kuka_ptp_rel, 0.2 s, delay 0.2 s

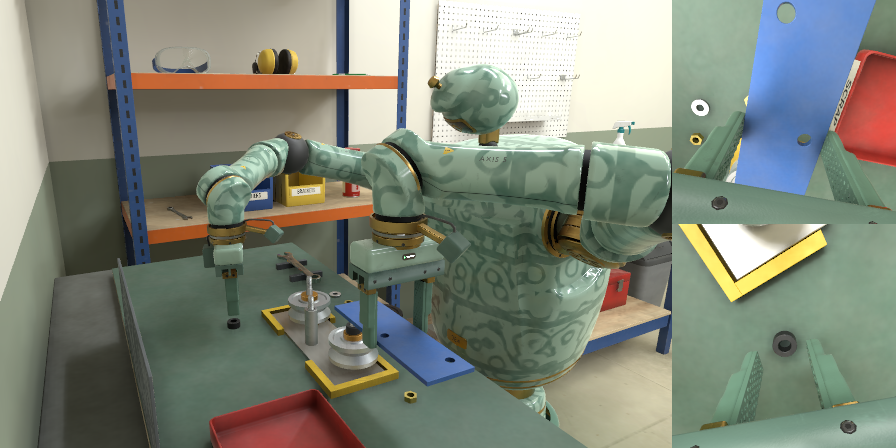R joints 119 21 -110 75 -100 98 -143, 592 -124 67, -2 2 -100, 30 95 1, 40. L joints 136 48 -109 107 147 -109 -1, 483 237 149, 0 1 -100, 100 -2 0, 66. Torso joints 235. Base. Camera 822 716 446, -45 -85 -26, -88 47 0

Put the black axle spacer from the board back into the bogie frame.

R: PTP_REL {A1 -0.06, A2 0.00, A3 0.00, A4 0.02, A5 -0.03, A6 -0.06, A7 0.05}
L: GRIP(55.5)
